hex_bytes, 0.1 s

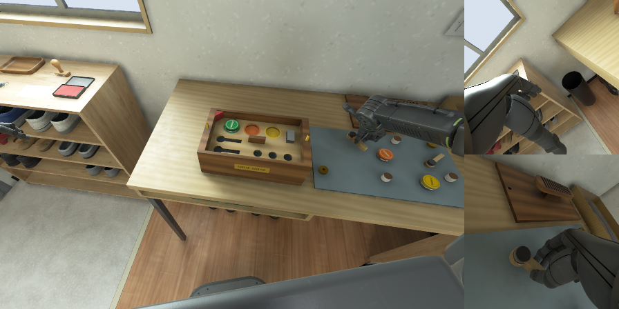R 456 573 472, -6 100 -3, 89 7 45, 9, tips 13 29 104, 20 50 105, 5 50 105, -8 34 48, -18 34 43. L -540 404 297, 0 100 0, -11 0 -99, 81, tips 13 10 103, 18 -89 104, 3 -90 105, -11 -90 102, -24 -88 86. Base. Head -9 54. Camera 1495, 0 81 58, 100 0 0

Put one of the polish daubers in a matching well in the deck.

85A7127727FD7F8785FFF7F480B7FB8008008008008008007F480B7F57FD80C803800800800800800800000800800800800800800800800800800800800800800800800800800800800
